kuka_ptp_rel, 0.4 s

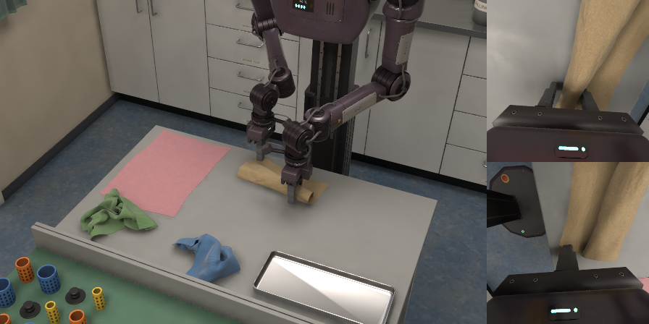R joints -32 1 -31 111 55 -68 -116, 258 -109 854, 11 0 -99, 99 -1 11, 0. L joints -4 2 -30 92 5 -88 -66, 383 53 855, 0 0 -100, -100 1 0, 44. Torso joints 900. Base. Camera 1699 501 2069, -71 -33 -62, -41 91 -1

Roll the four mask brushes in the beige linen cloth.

R: GRIP(3.8)
L: PTP_REL {A1 -0.25, A2 1.09, A3 -0.67, A4 5.70, A5 0.21, A6 -4.63, A7 1.02}
L: GRIP(51.7)
